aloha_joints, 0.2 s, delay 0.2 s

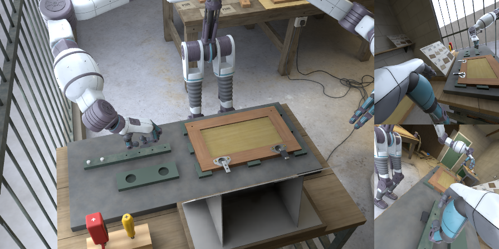R joints 84 76 -94 91 131 -65 -93, 545 -452 82, 0 9 -100, -2 100 9, 24, tips 24 27 133, 25 89 135, 8 54 93. L joints 52 53 -34 83 111 -68 -43, 712 318 192, -4 -42 -91, -55 76 -33, 119, tips 21 14 152, 30 -130 154, 6 -130 154. Torso joints 556. Base. Camera 1407 -522 1078, -67 18 -72, 26 96 0
[0.914, 0.925, -0.585, 1.445, 1.937, -1.185, -0.756, 1.00, 0.021, 0.014, 0.152, 0.030, -0.130, 0.154, 0.006, -0.130, 0.154, 1.465, 1.323, -1.648, 1.587, 2.290, -1.143, -1.625, 0.20, 0.024, 0.027, 0.133, 0.025, 0.089, 0.135, 0.008, 0.054, 0.093, 0.556, 0.000, 0.000, 0.000]

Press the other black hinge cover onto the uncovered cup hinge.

[0.915, 0.926, -0.585, 1.447, 1.937, -1.185, -0.754, 1.00, 0.021, 0.013, 0.152, 0.030, -0.130, 0.154, 0.006, -0.130, 0.154, 1.463, 1.314, -1.669, 1.573, 2.293, -1.129, -1.643, 0.20, 0.024, 0.027, 0.133, 0.025, 0.089, 0.135, 0.008, 0.054, 0.093, 0.556, 0.000, 0.000, 0.000]
